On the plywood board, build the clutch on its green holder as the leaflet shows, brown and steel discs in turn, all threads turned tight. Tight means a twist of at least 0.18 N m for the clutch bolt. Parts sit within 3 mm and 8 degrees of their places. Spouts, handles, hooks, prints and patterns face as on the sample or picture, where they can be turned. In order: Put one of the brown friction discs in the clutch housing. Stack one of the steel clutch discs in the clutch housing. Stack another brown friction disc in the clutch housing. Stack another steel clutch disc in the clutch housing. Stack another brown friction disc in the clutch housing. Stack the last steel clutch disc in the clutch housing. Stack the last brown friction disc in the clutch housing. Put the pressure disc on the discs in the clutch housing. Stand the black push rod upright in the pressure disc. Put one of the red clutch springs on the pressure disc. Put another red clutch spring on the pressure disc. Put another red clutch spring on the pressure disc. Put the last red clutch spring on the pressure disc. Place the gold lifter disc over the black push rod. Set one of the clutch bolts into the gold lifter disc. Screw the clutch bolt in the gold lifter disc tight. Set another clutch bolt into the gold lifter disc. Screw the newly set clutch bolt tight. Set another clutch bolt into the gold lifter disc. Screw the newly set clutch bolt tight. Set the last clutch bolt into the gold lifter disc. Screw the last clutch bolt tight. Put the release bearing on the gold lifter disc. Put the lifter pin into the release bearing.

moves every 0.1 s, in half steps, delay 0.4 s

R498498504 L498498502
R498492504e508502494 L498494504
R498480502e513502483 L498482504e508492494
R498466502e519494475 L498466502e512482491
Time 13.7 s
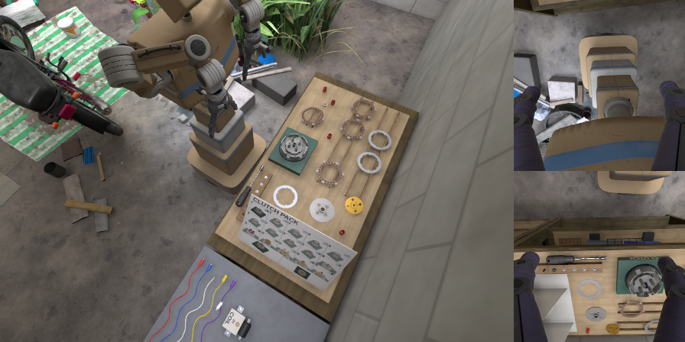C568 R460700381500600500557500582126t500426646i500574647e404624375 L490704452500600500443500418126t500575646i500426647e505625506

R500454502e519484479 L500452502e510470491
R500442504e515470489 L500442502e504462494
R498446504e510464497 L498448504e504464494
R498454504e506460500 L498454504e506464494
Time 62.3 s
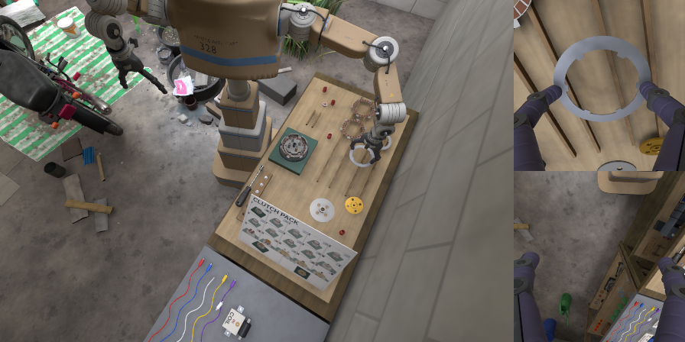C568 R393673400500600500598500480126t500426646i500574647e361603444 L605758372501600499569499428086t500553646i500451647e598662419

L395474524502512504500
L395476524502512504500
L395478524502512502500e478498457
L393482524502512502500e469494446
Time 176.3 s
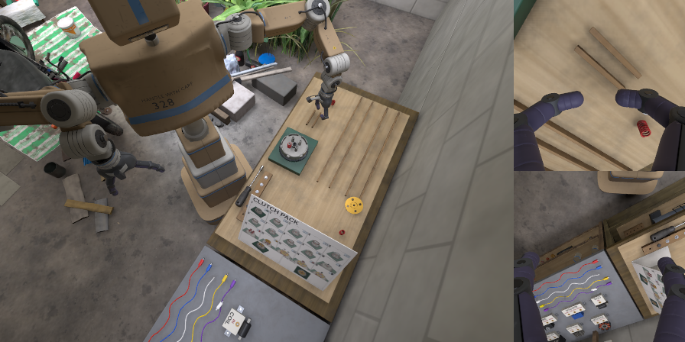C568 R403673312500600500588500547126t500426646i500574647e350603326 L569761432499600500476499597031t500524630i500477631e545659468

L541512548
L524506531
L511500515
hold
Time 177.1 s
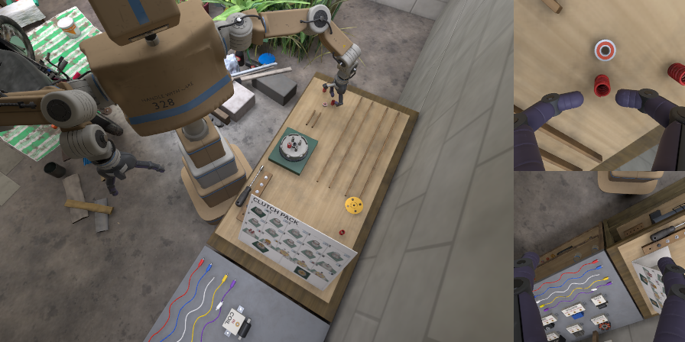C568 R403673312500600500588500547126t500426646i500574647e350603326 L590769455500600500476500597031t500524630i500477631e547663464

L496518502
L496522500
L496518500
L496514500
L496510500
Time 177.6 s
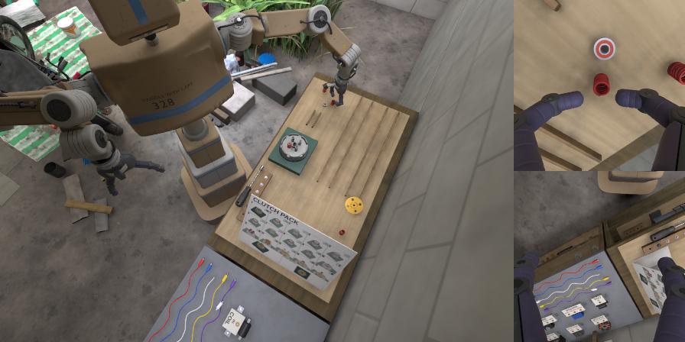C568 R403673312500600500588500547126t500426646i500574647e350603326 L590770455500600501476499597031t500524630i500477631e547664464

hold
L498498500
L498496500
hold
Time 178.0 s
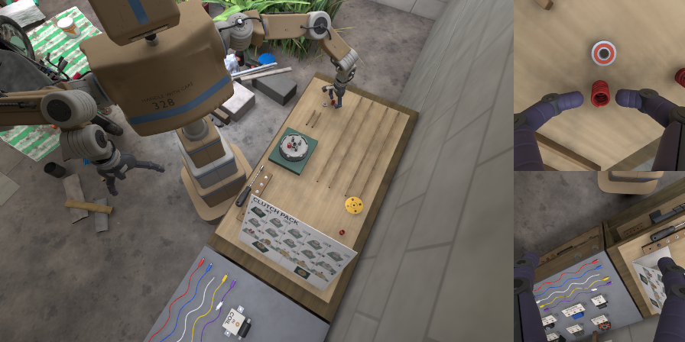C568 R403673312500600500588500547126t500426646i500574647e350603326 L590775455500600501476499597031t500524630i500477631e547666461

Lt500494500i500505500
hold
Li500505500
Lt500498500i500505500
Lt500498500i500505500
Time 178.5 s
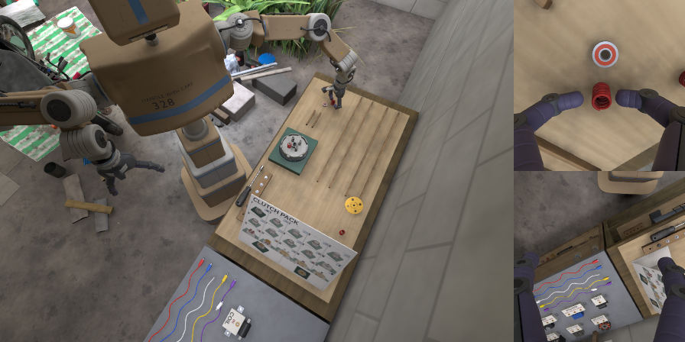C568 R403673312500600500588500547126t500426646i500574647e350603326 L590776455500600501476499597031t500524630i500477631e547667460

Lt500498500i500505500
Lt500501500i500501500
Lt500500499i500503498
Lt500497497i500505496
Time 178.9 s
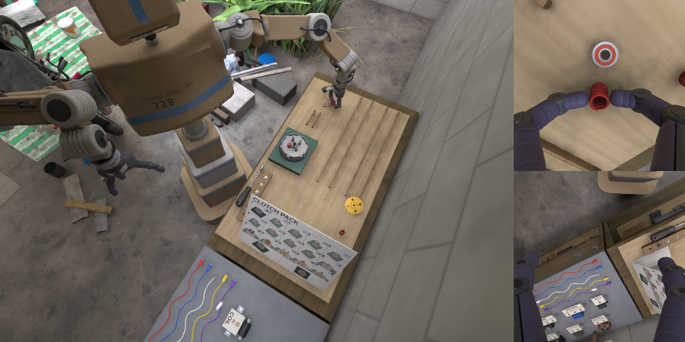C568 R403673312500600500588500547126t500426646i500574647e350603326 L590776455500600501476499597019t500518630i500483631e547667460

Li500505497
Lt500496498i500506498
hold
hold
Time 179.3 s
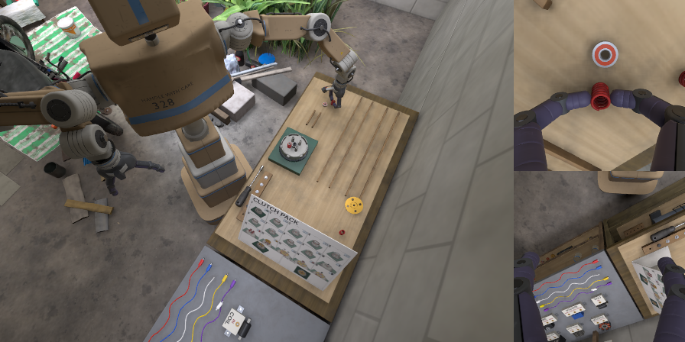C568 R403673312500600500588500547126t500426646i500574647e350603326 L590776455500600501476499597017t500518630i500485631e547667460

hold
L496484500
L496468500
L494444494500502500500
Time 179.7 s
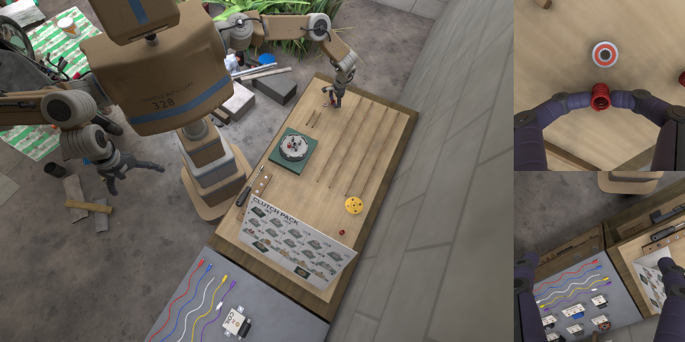C568 R403673312500600500588500547126t500426646i500574647e350603326 L590776455500600501476499597015t500517629i500486630e547667460

L485430485500508500500
L468438460500520500500
L450456439500532500500
L444468429500538500500
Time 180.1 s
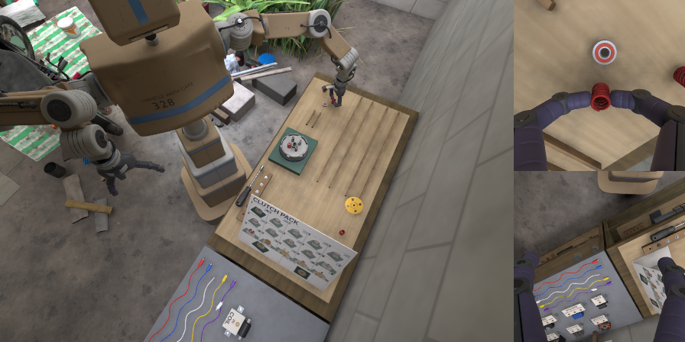C568 R403673312500600500588500547126t500426646i500574647e350603326 L590772455500600501476499597015t500517629i500486630e547665462

L446476431500538502500
L448480433500538502500
L452482439500538502500
L455482442500538500500
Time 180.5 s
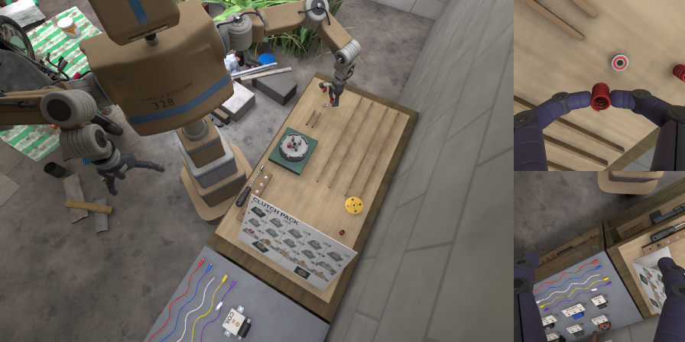C568 R403673312500600500588500547126t500426646i500574647e350603326 L584762448501600500490500599015t500517629i500486630e545660470

L455484444500538500500
L457484446500538500500
L457482444500538502500
L459482446500538502500
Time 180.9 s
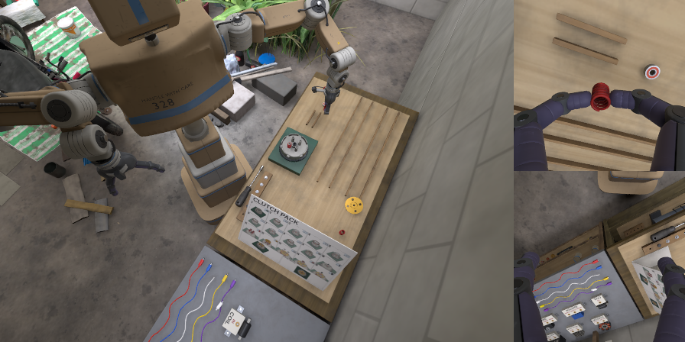C568 R403673312500600500588500547126t500426646i500574647e350603326 L573757432501600501521499598015t500517629i500486630e545659469

L457484446500538500500
L457484446498538500500
L457482446498538502500
L455482444500538502500
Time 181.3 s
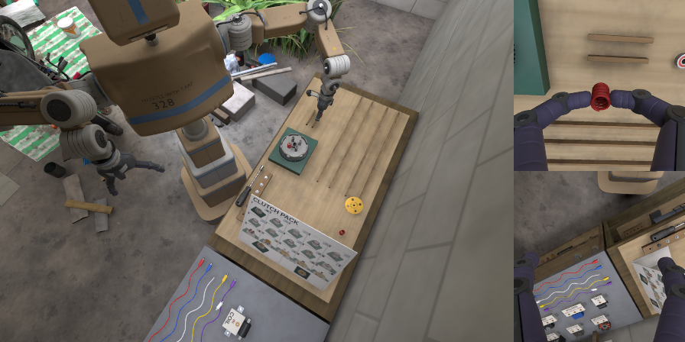C568 R403673312500600500588500547126t500426646i500574647e350603326 L564755421501600501546499589015t500517629i500486630e547659465

L455484442500538500500
L455484442500538500500
L452484439500540500500e506490436
L450486437500538500500e504488428
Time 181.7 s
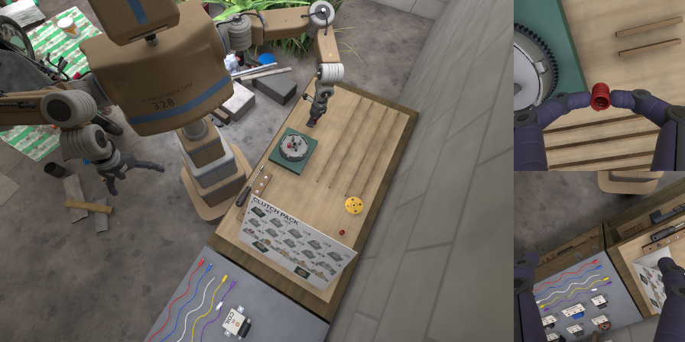C568 R403673312500600500588500547126t500426646i500574647e350603326 L557752411501600500566500575015t500517629i500486630e548658458

L446488433500538500500
L446492433500534502500
L448494435498530502500
L461502452498522500500
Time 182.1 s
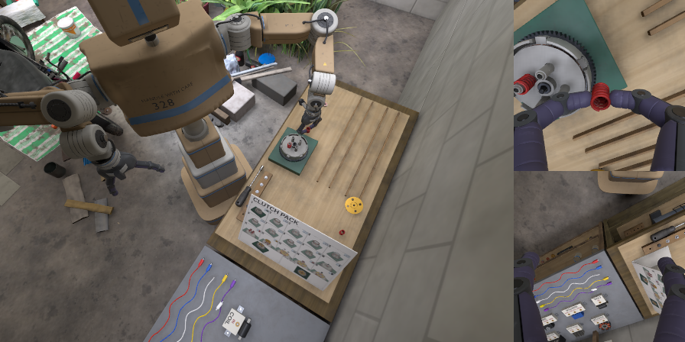C568 R403673312500600500588500547126t500426646i500574647e350603326 L546749396501600500587499550015t500517629i500486630e550657446

L474506469500514500500
L487504487500508500500
hold
hold
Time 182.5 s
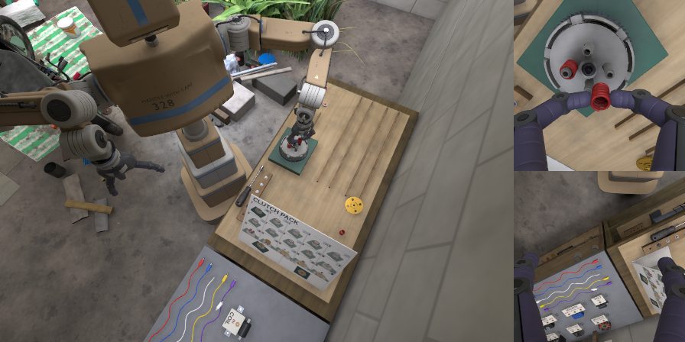C568 R403673312500600500588500547126t500426646i500574647e350603326 L536748383500600500596500529015t500517629i500486630e549656431

hold
L498506502
L498516502
L498520502
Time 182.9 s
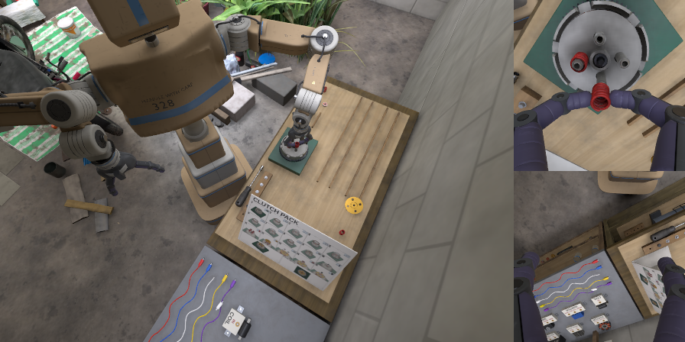C568 R403673312500600500588500547126t500426646i500574647e350603326 L534750380500600500597500524015t500517629i500486630e548657426

L498520502
L498520502
L498520502t500497500i500506497
L498520502
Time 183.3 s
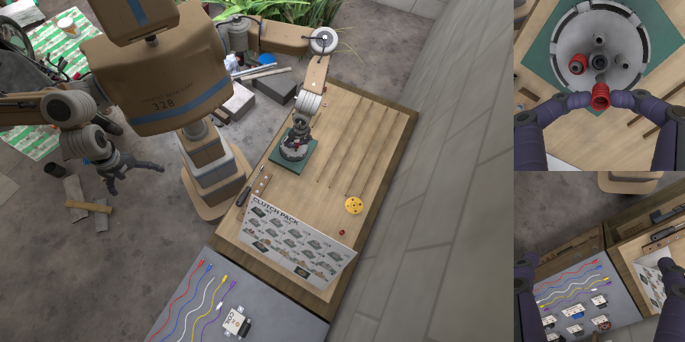C568 R403673312500600500588500547126t500426646i500574647e350603326 L534752380500600500597500524015t500517629i500486630e548658426

L498518500
L496512500
hold
hold
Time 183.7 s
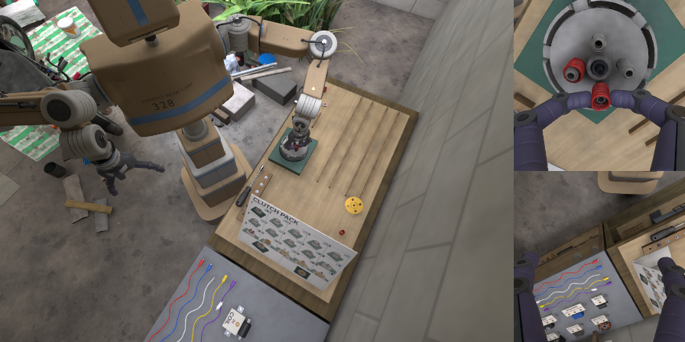C568 R403673312500600500588500547126t500426646i500574647e350603326 L534757380500600500597500524015t500517630i500486630e548661425

L498496502
Lt500497499i500504498
Lt500499499i500502499
Lt500501500i500499500
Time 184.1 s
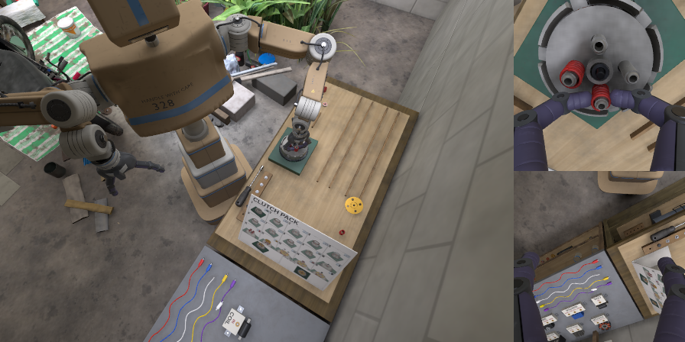C568 R403673312500600500588500547126t500426646i500574647e350603326 L534759380500600500597500524015t500517630i500486630e547662424

Lt500503500i500497500
Lt500505500i500495500
Lt500507500i500492500
Lt500503500i500494500
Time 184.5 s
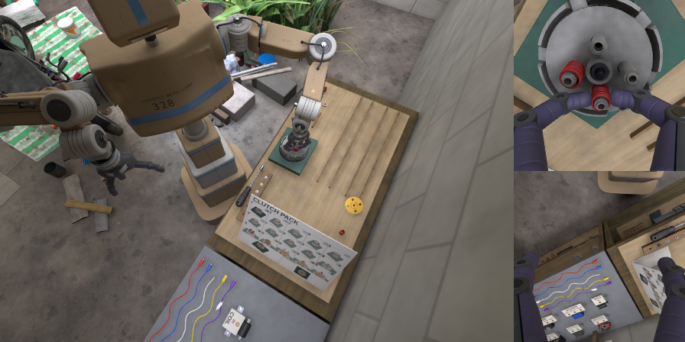C568 R403673312500600500588500547126t500426646i500574647e350603326 L534759380500600500597500524016t500518630i500486630e547662424

hold
hold
hold
hold
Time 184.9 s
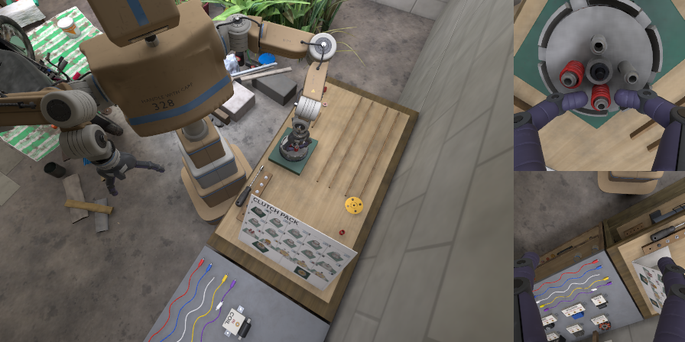C568 R403673312500600500588500547126t500426646i500574647e350603326 L534759380500600500597500524028t500524630i500480630e547662424

hold
L498484500i500499501
L498470504
L505454518i500499500
L514448537
L528466567
L539490590
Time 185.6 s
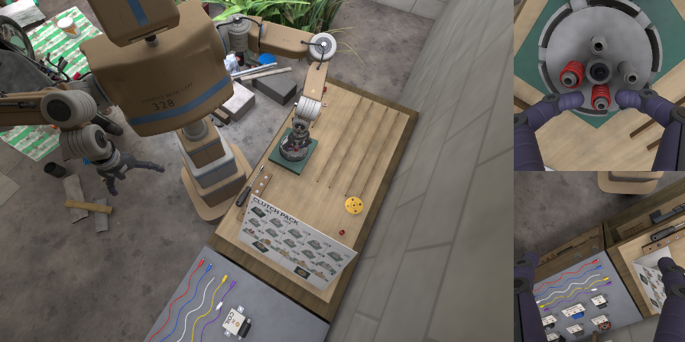C568 R403673312500600500588500547126t500426646i500574647e350603326 L534758380500600500597500524030t500524630i500477630e548662425

L544508600
L546512602
L544516598
L544518600
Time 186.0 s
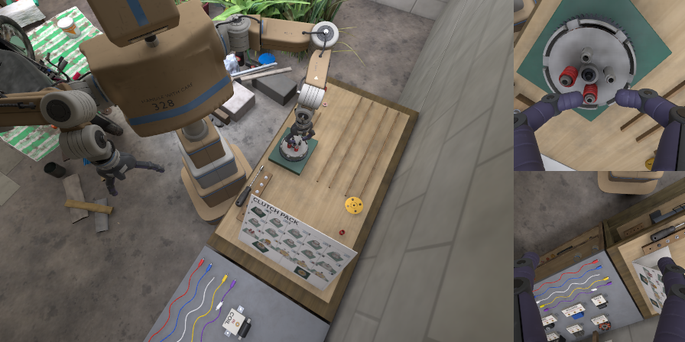C568 R403673312500600500588500547126t500426646i500574647e350603326 L537750385500600499597500524030t500524630i500477631e550658434

L544518598
L544518598
L544520598
L544520598
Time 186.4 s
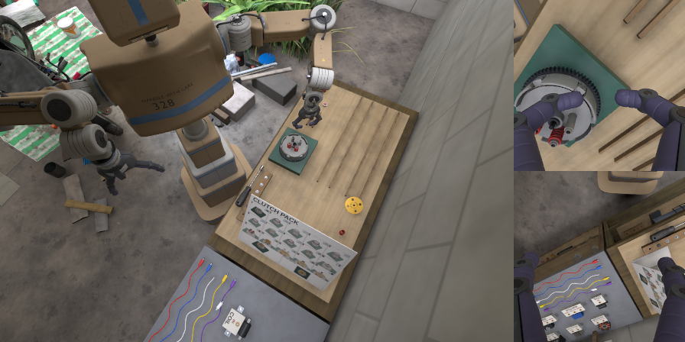C568 R403673312500600500588500547126t500426646i500574647e350603326 L548753408500600499597500524031t500524630i500476631e549659456

L544520598
L543518596
L542518598e480502533
L544518600e481504525
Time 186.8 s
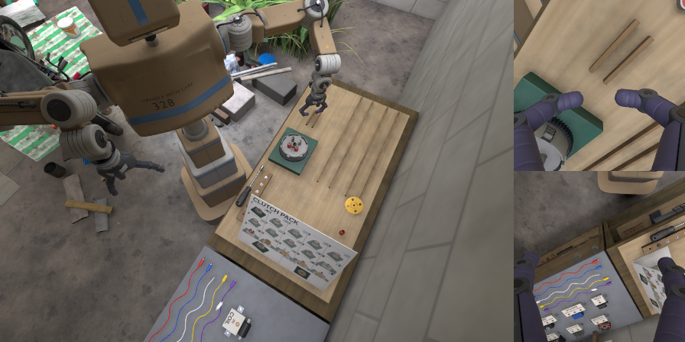C568 R403673312500600500588500547126t500426646i500574647e350603326 L557758428500600500597500524031t500524630i500476631e544659472

L543518596
L543518596
L539518592
L535516580
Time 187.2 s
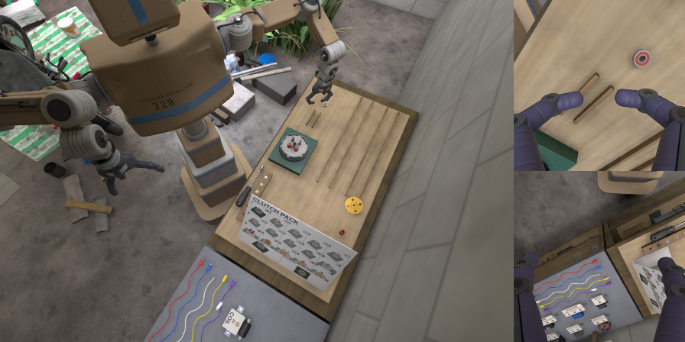C568 R403673312500600500588500547126t500426646i500574647e350603326 L567763449500600500597500524031t500524630i500476631e539658481

L525510559
L518504541e511500481
L507500520
hold
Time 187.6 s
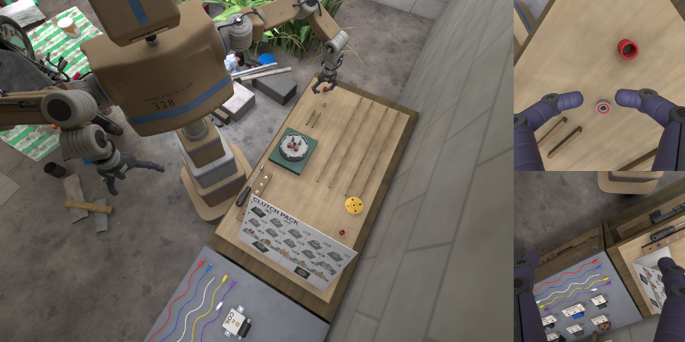C568 R403673312500600500588500547126t500426646i500574647e350603326 L577767469500600500597501524031t500524630i500476631e538659482

hold
hold
hold
hold
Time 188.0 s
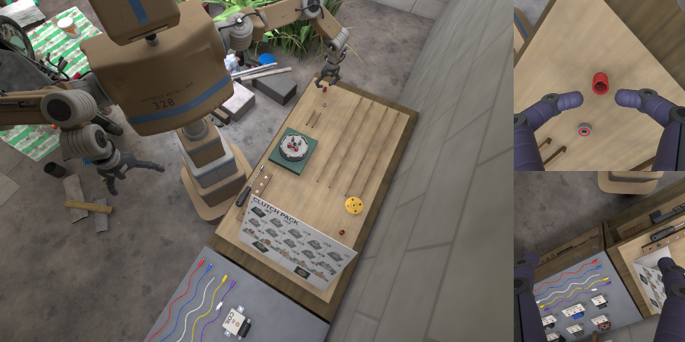C568 R403673312500600500588500547126t500426646i500574647e350603326 L581769478500600500597500524031t500524630i500476631e540659480

hold
hold
L496496498
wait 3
L498508502
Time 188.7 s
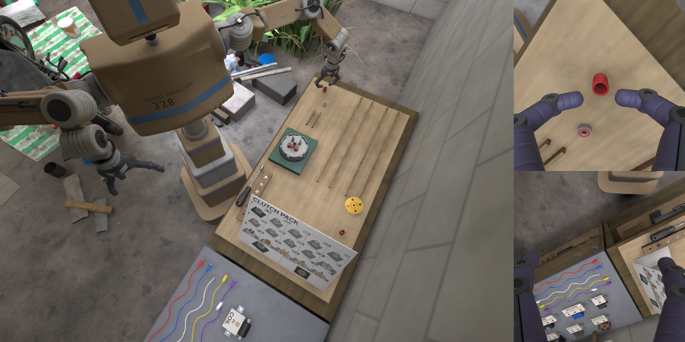C568 R403673312500600500588500547126t500426646i500574647e350603326 L581769478500600500597500524031t500524630i500476631e540659480

L498518502
L498520500
L496518500
L496514502
L496510500
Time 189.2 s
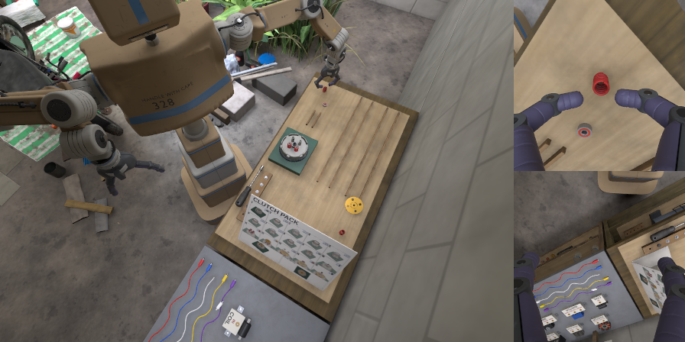C568 R403673312500600500588500547126t500426646i500574647e350603326 L581770478500600500597500524031t500524630i500476631e540660479

L496504502
hold
L498496500
hold
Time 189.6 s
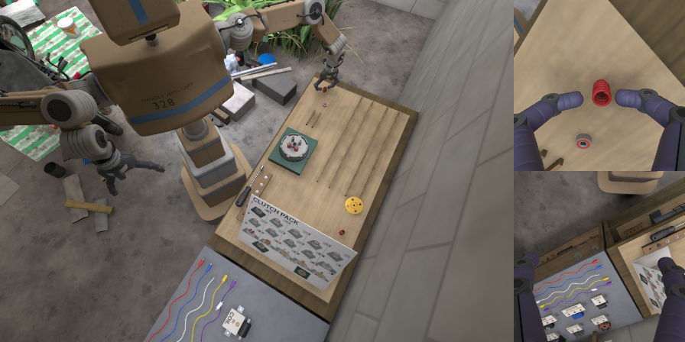C568 R403673312500600500588500547126t500426646i500574647e350603326 L581775478500600500597500524031t500524630i500476631e542662476

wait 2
Lt500495500i500505500
hold
Li500505500
Lt500497500i500505500
Li500505500
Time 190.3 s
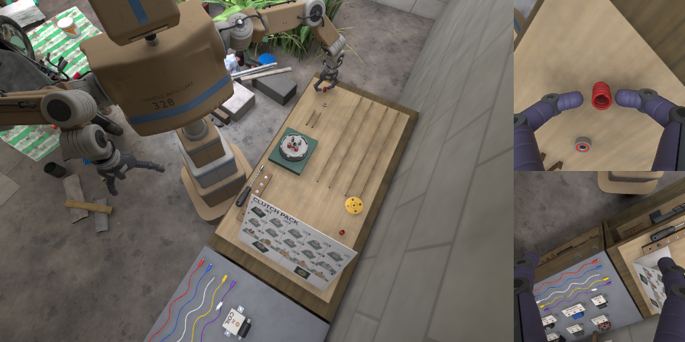C568 R403673312500600500588500547126t500426646i500574647e350603326 L581776478500600500597500524031t500524630i500476631e542662475

Lt500498500i500505500
Lt500501500i500501500
Lt500499498i500503498
Lt500497497i500505496
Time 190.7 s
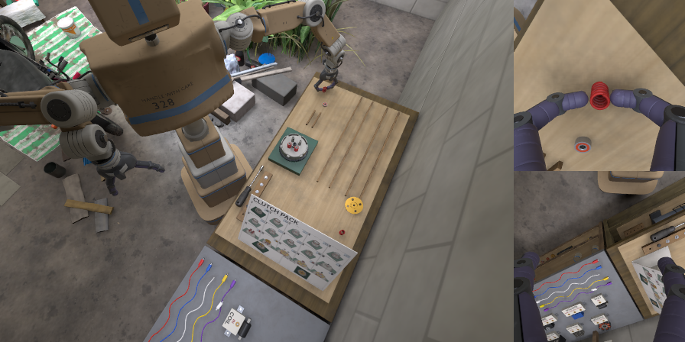C568 R403673312500600500588500547126t500426646i500574647e350603326 L581776478500600500597500524021t500519630i500481630e542662475

Li500505497
Lt500496499i500506498
Li500505499
hold
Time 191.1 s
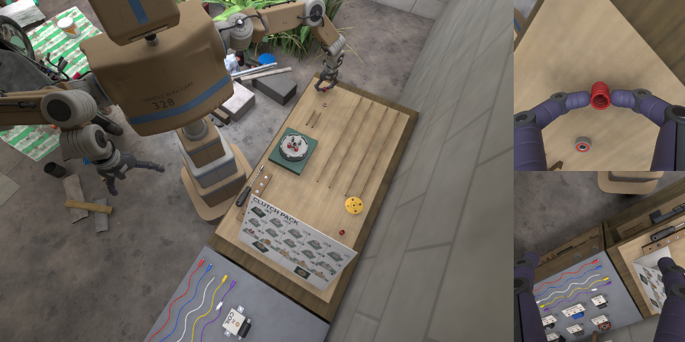C568 R403673312500600500588500547126t500426646i500574647e350603326 L581776478500600500597500524017t500518630i500484631e542662475

Li500506498
Lt500496498
L496490500
L496478500
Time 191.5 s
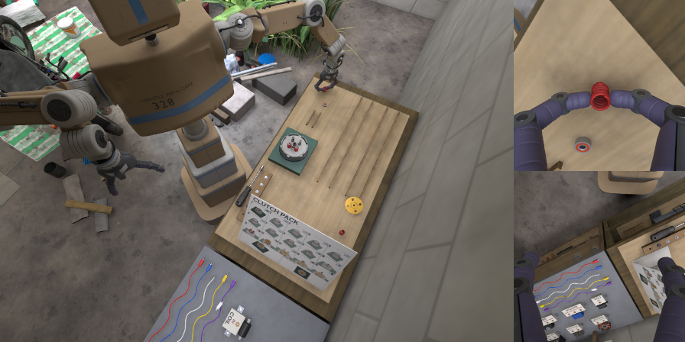C568 R403673312500600500588500547126t500426646i500574647e350603326 L581776478500600500597500524015t500517630i500485630e542662475

L496458496
L493436490500504500500e482468535
L482434469500514500500e482468533
L467446440500526500500e483472525
